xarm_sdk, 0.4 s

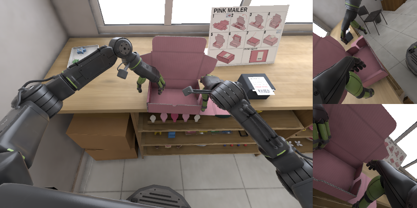R 524 -127 897, 22 -1 -97, 97 2 22, 96, tips 15 -20 118, 21 113 119, 4 109 122, -13 115 117, -28 111 98. L 526 101 884, 0 5 -100, -12 99 5, 71, tips 15 -4 124, 21 -90 125, 4 -91 126, -12 -89 122, -28 -91 109. Base. Head 8 53. Camera 96 11 1370, 59 8 -80, 14 -99 0
right.set_servo_cartesian([524.5, -127.0, 896.8, 167.1, 1.0, 90.8])
right.set_gripper_position(850)
right.move_thumb(15.4, -20.4, 118.5)
right.move_index(21.0, 113.4, 119.2)
right.move_middle(4.1, 108.9, 122.3)
right.move_ring(-12.6, 115.0, 116.8)
right.move_little(-27.6, 111.0, 97.5)
left.set_servo_cartesian([526.2, 100.8, 883.8, 176.9, 0.3, -173.2])
left.set_gripper_position(630)
left.move_thumb(14.6, -4.3, 124.2)
left.move_index(21.1, -90.1, 125.4)
left.move_middle(4.0, -90.8, 125.7)
left.move_ring(-12.5, -89.3, 121.8)
left.move_little(-27.7, -91.2, 108.6)
base.move(0.0, 0.0, 0.0)
head.move(8.1, 52.9)

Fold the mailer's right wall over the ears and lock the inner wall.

right.set_servo_cartesian([531.7, -161.5, 916.7, 172.0, 0.5, 98.4])
right.move_index(21.0, 113.5, 119.1)
right.move_middle(4.3, 114.3, 120.8)
right.move_ring(-12.5, 115.1, 116.8)
right.move_little(-28.1, 112.6, 96.3)
left.set_servo_cartesian([527.3, 84.7, 845.1, 171.9, 0.0, -172.3])
left.set_gripper_position(622)
left.move_thumb(14.7, -4.9, 124.2)
left.move_index(21.2, -89.7, 125.3)
left.move_middle(3.9, -89.5, 125.2)
left.move_ring(-12.4, -89.6, 121.8)
left.move_little(-27.8, -91.6, 108.4)
base.move(-0.1, 0.0, 0.0)
head.move(8.2, 52.8)
